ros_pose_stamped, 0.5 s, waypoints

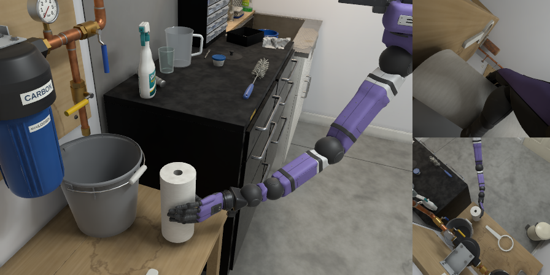R 555 541 763, 100 2 -2, -2 100 1, 93, tips 16 -16 120, 22 105 118, 5 104 124, -12 106 119, -27 100 99. Base. Camera 212 1268 1535, 29 -79 -54, -93 -36 4
pose: {position: {x: 0.5550, y: 0.5407, z: 0.7634}, orientation: {x: -0.003, y: 0.714, z: 0.013, w: 0.700}}
gripper: {position: 0.0931}
thumb: {thumb_x: 0.0165, thumb_y: -0.0157, thumb_z: 0.1202}
index: {index_x: 0.0221, index_y: 0.1054, index_z: 0.1178}
middle: {middle_x: 0.0046, middle_y: 0.1041, middle_z: 0.1237}
ring: {ring_x: -0.0116, ring_y: 0.1061, ring_z: 0.1190}
little: {little_x: -0.0271, little_y: 0.1004, little_z: 0.0990}
base: {forward: 0.0000, left: 0.0000, turn_left: 0.000}

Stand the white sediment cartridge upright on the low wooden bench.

pose: {position: {x: 0.5578, y: 0.5438, z: 0.7291}, orientation: {x: -0.005, y: 0.711, z: 0.012, w: 0.703}}
gripper: {position: 0.0905}
thumb: {thumb_x: 0.0093, thumb_y: 0.0013, thumb_z: 0.1222}
index: {index_x: 0.0212, index_y: 0.0951, index_z: 0.1209}
middle: {middle_x: 0.0056, middle_y: 0.0940, middle_z: 0.1247}
ring: {ring_x: -0.0114, ring_y: 0.0991, ring_z: 0.1211}
little: {little_x: -0.0270, little_y: 0.1025, little_z: 0.0981}
base: {forward: 0.0000, left: 0.0003, turn_left: 0.000}
